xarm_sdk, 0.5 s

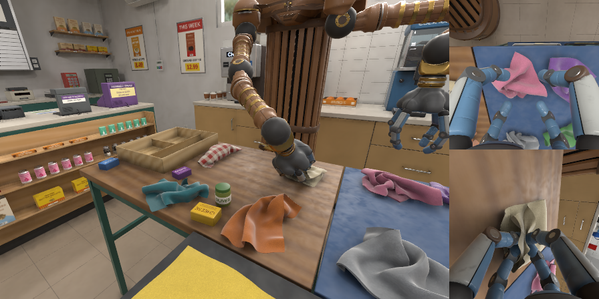R 522 245 32, -69 13 -71, -36 79 50, 5, tips 0 -14 175, 12 1 175, 1 11 174, -11 -3 174. L 380 556 159, 0 0 -100, -71 71 0, 79, tips 0 49 179, 49 0 179, 0 -49 179, -49 0 179. Base. Camera 1256 401 391, -77 -53 -36, -56 83 -2
right.set_servo_cartesian([521.8, 244.6, 31.7, 144.9, -30.0, -136.2])
right.set_gripper_position(23)
right.move_thumb(0.0, -13.7, 175.3)
right.move_index(12.3, 1.3, 174.9)
right.move_middle(1.4, 11.2, 174.4)
right.move_ring(-11.1, -3.2, 174.4)
left.set_servo_cartesian([380.2, 556.1, 158.8, -179.9, 0.0, -135.2])
left.set_gripper_position(344)
left.move_thumb(0.0, 49.2, 179.0)
left.move_index(49.3, 0.1, 179.1)
left.move_middle(0.1, -49.4, 179.0)
left.move_ring(-49.4, -0.2, 179.1)
base.move(0.0, 0.0, 0.0)

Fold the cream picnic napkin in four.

right.set_servo_cartesian([526.7, 243.0, 32.2, 146.3, -29.2, -136.8])
right.set_gripper_position(101)
right.move_thumb(0.0, -23.1, 178.6)
right.move_index(22.6, 0.2, 178.6)
right.move_middle(0.4, 23.0, 178.7)
right.move_ring(-22.9, -0.1, 178.6)
left.set_servo_cartesian([380.2, 556.2, 158.7, -179.9, 0.0, -135.2])
left.set_gripper_position(343)
left.move_thumb(0.0, 48.8, 178.9)
left.move_index(48.9, 0.1, 179.0)
left.move_middle(0.1, -48.8, 178.9)
left.move_ring(-48.8, -0.2, 179.0)
base.move(-0.1, 0.2, 0.0)
